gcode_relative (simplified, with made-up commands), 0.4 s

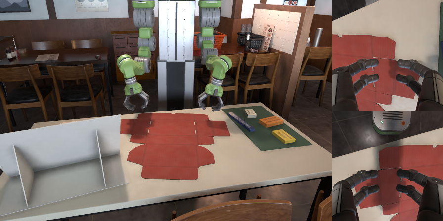R 465 -199 64, 0 20 -98, 0 98 20, 35, tips 18 -26 130, 18 25 130, -18 25 130, -18 -26 131. L 467 178 64, -1 -21 -98, 1 98 -21, 36, tips 18 26 130, 18 -26 131, -18 -26 131, -18 26 131. Base. Camera 1633 5 622, -90 -4 -44, -4 100 -1

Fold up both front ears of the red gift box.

T1 G91 G1 X0.1 Y0.0 Z-21.2 A0.0 B0.0 C0.0 S35.5
T2 G91 G1 X0.1 Y0.2 Z-21.9
